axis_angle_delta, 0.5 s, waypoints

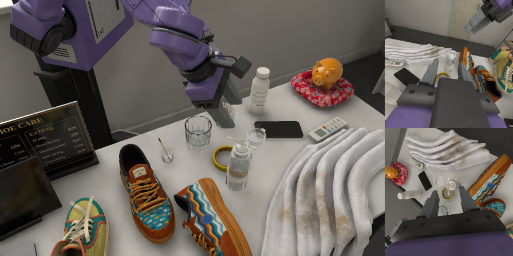R 608 -351 303, 45 22 -87, -3 -97 -26, 50. L 515 -155 273, 70 -65 -28, -68 -73 0, 50. Camera 676 -818 721, -22 67 -71, 95 30 0

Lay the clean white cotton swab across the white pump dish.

done
